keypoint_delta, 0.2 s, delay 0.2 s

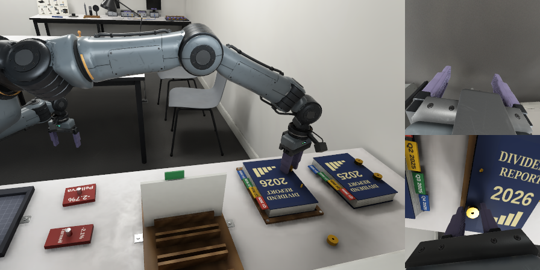R 312 504 661, 0 100 0, -82 0 -57, 35. L -600 676 993, 0 100 0, 100 0 -5, 94. Base. Camera 1310, 3 52 86, 100 -5 0

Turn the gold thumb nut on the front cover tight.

R500500500457500523542500476 L500500500 B500500500
